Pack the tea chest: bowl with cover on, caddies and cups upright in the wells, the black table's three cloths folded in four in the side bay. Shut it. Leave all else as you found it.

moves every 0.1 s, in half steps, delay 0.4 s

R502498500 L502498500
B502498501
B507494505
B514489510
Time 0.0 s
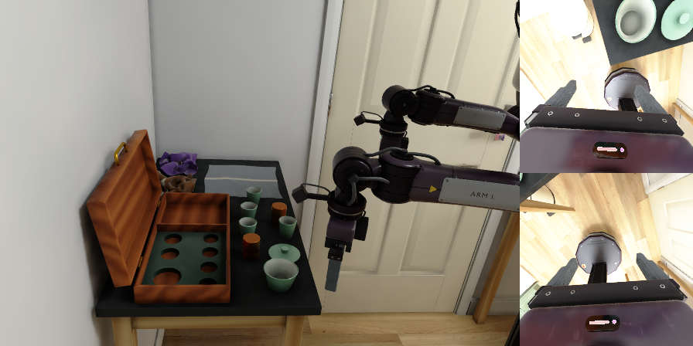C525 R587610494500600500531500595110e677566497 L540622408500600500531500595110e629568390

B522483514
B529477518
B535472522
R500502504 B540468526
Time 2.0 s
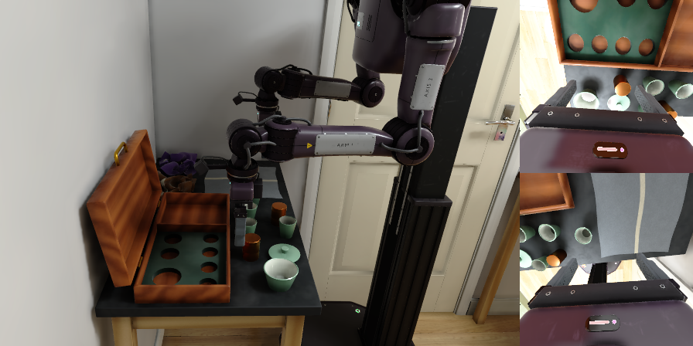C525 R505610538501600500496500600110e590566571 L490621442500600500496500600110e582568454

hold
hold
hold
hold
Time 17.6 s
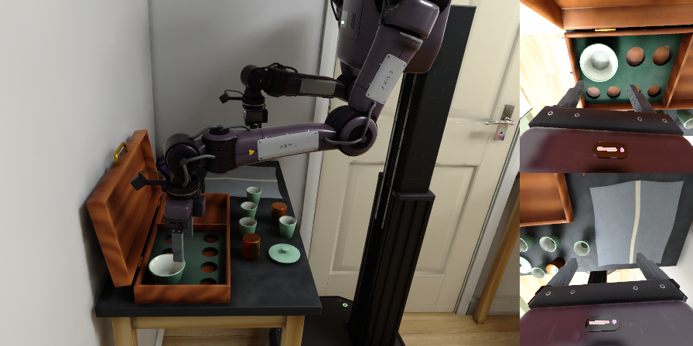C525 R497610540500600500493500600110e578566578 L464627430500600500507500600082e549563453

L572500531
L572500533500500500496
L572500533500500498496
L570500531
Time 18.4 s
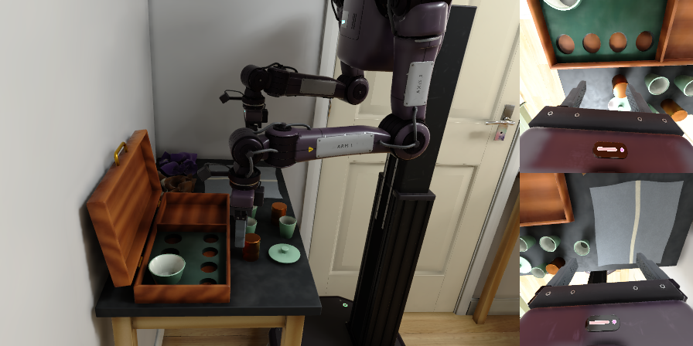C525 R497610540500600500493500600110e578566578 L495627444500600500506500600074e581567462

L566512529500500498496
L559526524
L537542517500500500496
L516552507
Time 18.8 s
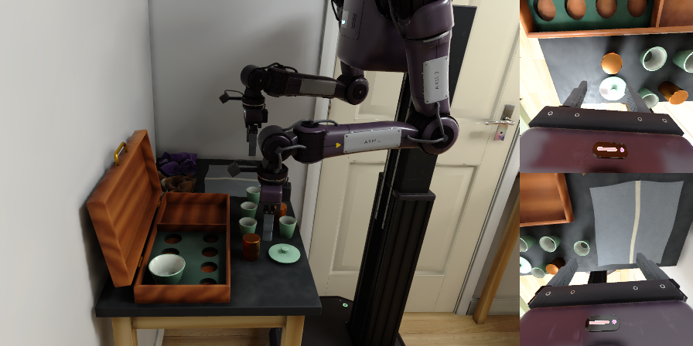C525 R497610540500600500493500600110e578566578 L510627451500600499506501600070e598564463

L504544502500500500496
L500528500
L502512500500500500496
hold
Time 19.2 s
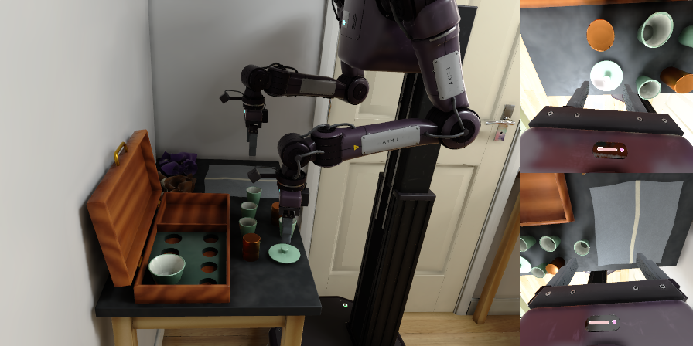C525 R497610540500600500493500600110e578566578 L520634455500600499506501600062e608560463

L502498502500500500496
hold
L500500500500500500496
hold
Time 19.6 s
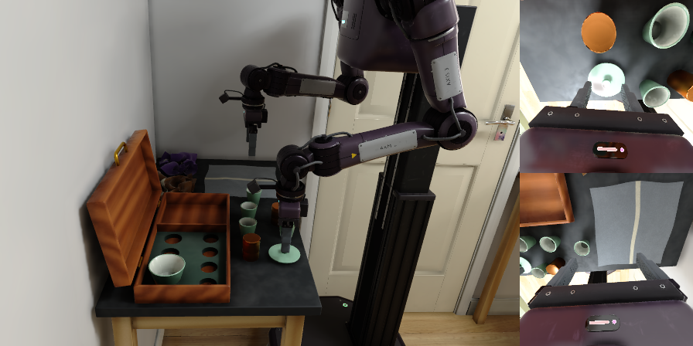C525 R496610540500600500493500600110e578566578 L520640455501600499506501600054e607560463

L502498500500500502496
L502500500
L502504500
L502512500
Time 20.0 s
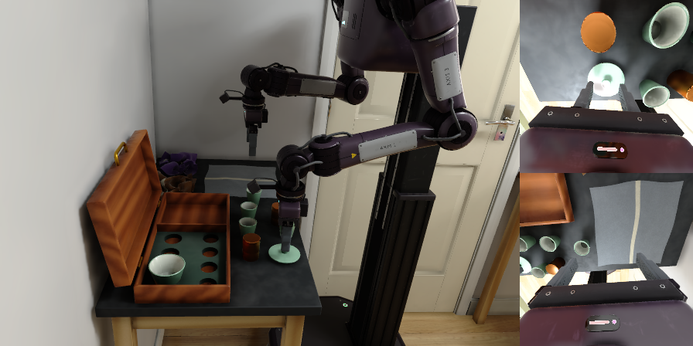C525 R497610540500600500493500600110e578566578 L520640455501600499506501600046e606560463

L500518500
L500520500502500500500
L500522500502502500497
L502518500
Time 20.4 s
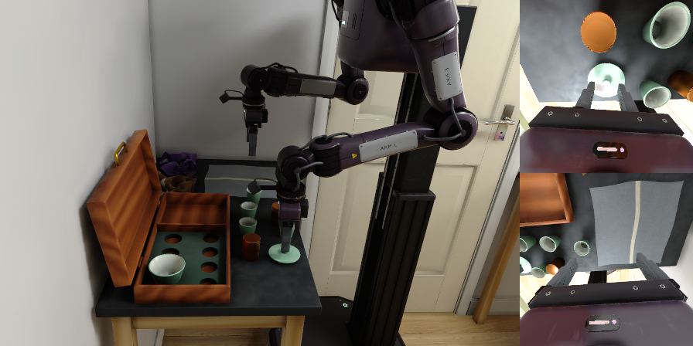C525 R497610540500600500493500600110e578566578 L520640455500600499506501600042e607560463

L502512498
L502506500
L502504500500500502497
hold
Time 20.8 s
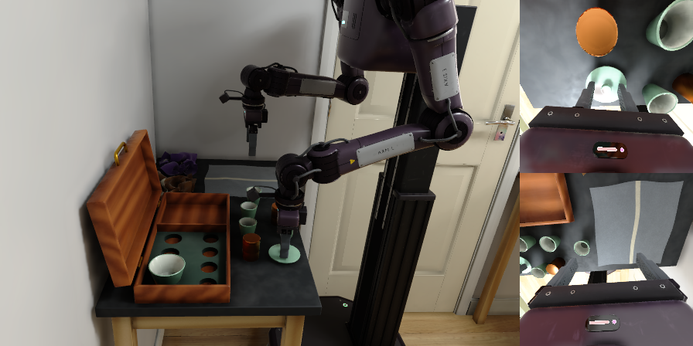C525 R497610540500600500493500600110e578566578 L520645455500600500507500600042e605561464

hold
hold
hold
L502506498500500500496
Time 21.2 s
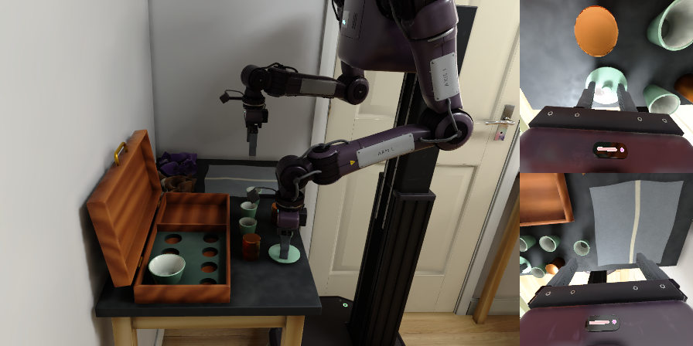C525 R497610540500600500493500600110e578566578 L520646455499600500507500600040e605561464

hold
L504506498500500500496
hold
L504506500500500500496
hold
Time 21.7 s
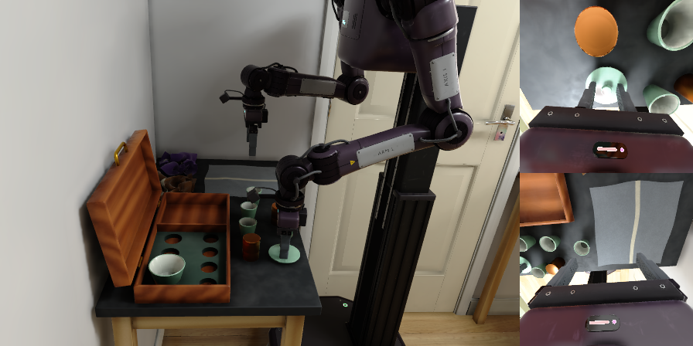C525 R497610540500600500493500600110e578566578 L520646455499600500507500600038e605561464

L504506500500500500496
hold
L504506500500500500496
hold
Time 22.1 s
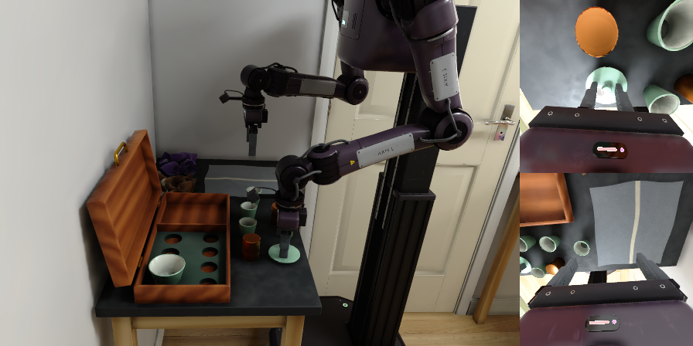C525 R497610540500600500493500600110e578566578 L519646455499600500507500600032e605561464

L504506500500500498496
hold
L504506500500500500496
hold
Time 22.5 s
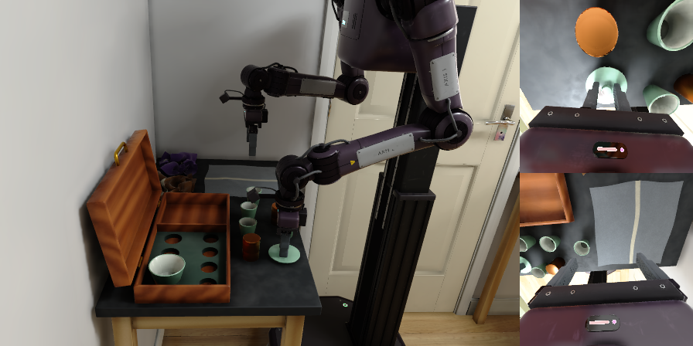C525 R497610540500600500493500600110e578566578 L519646455499600500507500600026e605561464

L504506500500500500496
hold
L504506498500500500496
hold
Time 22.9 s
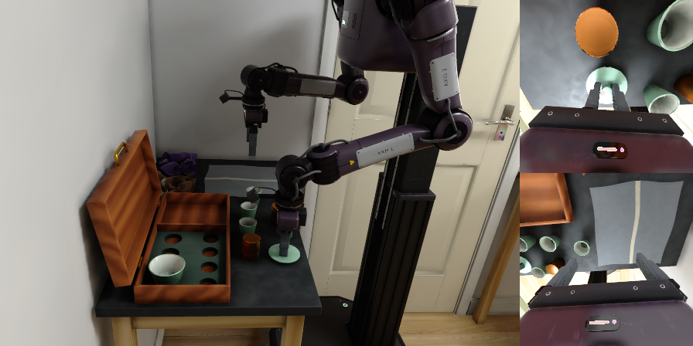C525 R497610540500600500493500600110e578566578 L519646455500600500507500600021e605561464

L504506498500498500496
L504506498500498500505
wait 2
L504498498
L504488498
L504468498
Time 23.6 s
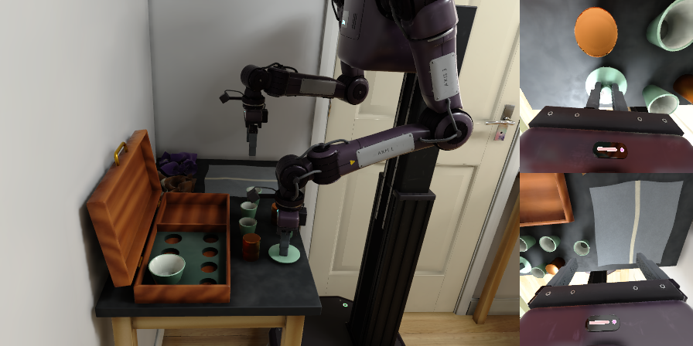C525 R497610540500600500493500600110e578566578 L519646456499600500507500600019e605561464

L504452500
L504440500
L500438500
L486446493
L469458486
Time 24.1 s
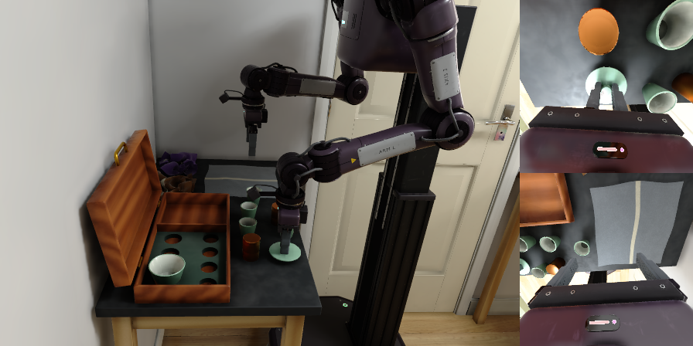C525 R496610540500600500493500600110e578567578 L520643455499600500507500600019e606560464

L453476479
L445490476
L441498476
L442498474
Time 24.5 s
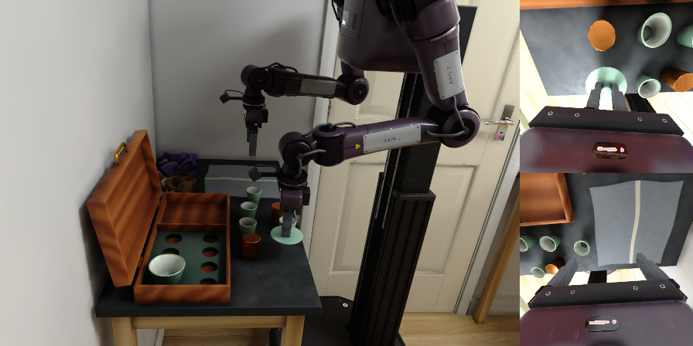C525 R497610540500600500493500600110e578566578 L520631455499600500507500600019e608560464

L444498474
L444498472
L444498474
L444498474
